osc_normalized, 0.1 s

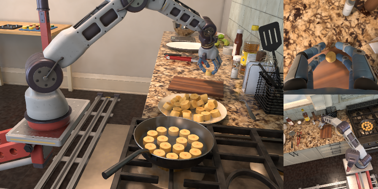R 949 451 996, 25 43 -87, 87 -50 0, 24, tips 18 -20 147, 18 20 146, -18 22 147, -18 -22 147. Base. Camera 742 -868 1398, -10 91 -40, 99 12 3

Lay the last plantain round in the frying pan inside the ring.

[0.000, 0.000, 0.000, 0.000, 0.000, 0.000, 0.59, 0.000, 0.000, 0.000, 0.000, 0.000, 0.000, 0.000, 0.000, 0.000, 0.000, 0.000, 0.000, 0.000, 0.000, 0.000]
